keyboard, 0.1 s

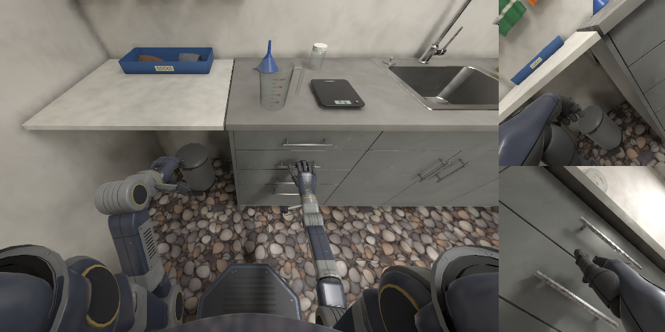R 222 624 453, 0 50 87, 0 -87 50, 0, tips 64 96 80, 24 80 105, 5 84 111, -13 78 106, -30 73 102. L -239 473 321, 0 97 26, 0 26 -97, 70, tips 15 -4 124, 21 -89 125, 4 -89 125, -12 -90 122, -27 -88 109. Base. Head 0 52. Camera 664, 0 79 62, 100 0 0

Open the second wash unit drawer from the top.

R> d1 f4 w9 little 0 1 0 L> x1
